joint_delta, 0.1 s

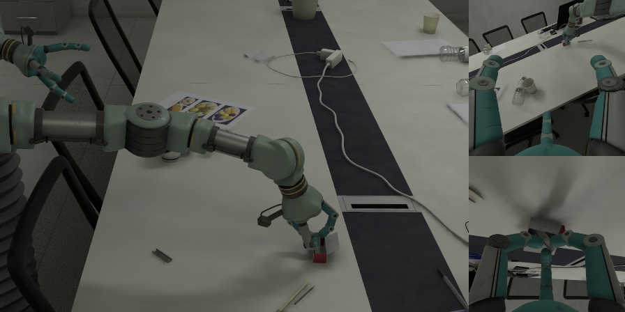R joints 85 30 106 29 74 69 67, 593 -697 41, 34 -22 -91, 83 53 19, 13, tips 0 -15 131, 13 6 132, -13 6 132. L joints 53 34 -39 141 -145 74 -68, 435 -11 281, 45 -85 -27, -81 -52 26, 142, tips 0 82 147, 71 -41 147, -71 -41 147. Torso joints 264. Camera -410 -1383 890, 64 60 -47, 69 -72 2

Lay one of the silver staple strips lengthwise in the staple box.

R492503502492504495505487t500500500i497500498m503500498
